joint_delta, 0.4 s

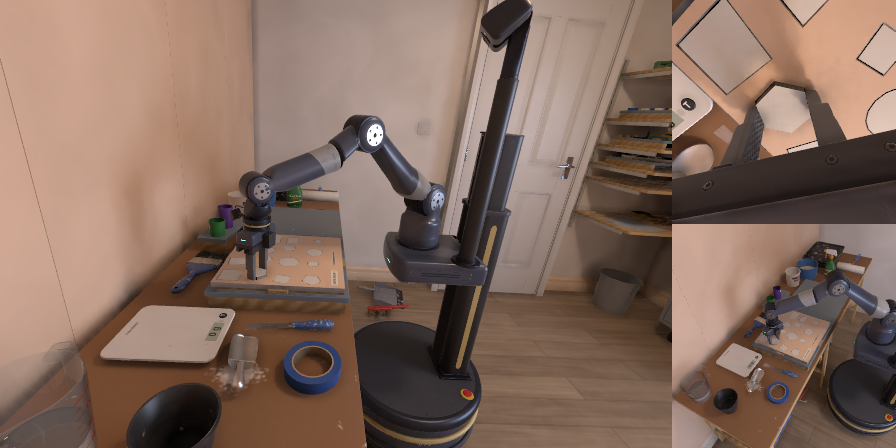R joints -32 60 48 0 71 52, 579 326 81, 1 0 -100, -34 -94 -1, 44. Torso joints 433. Base. Camera 414 1051 484, -4 -94 -34, -100 2 7

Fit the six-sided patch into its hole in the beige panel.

R500499501500500500515 B500500500
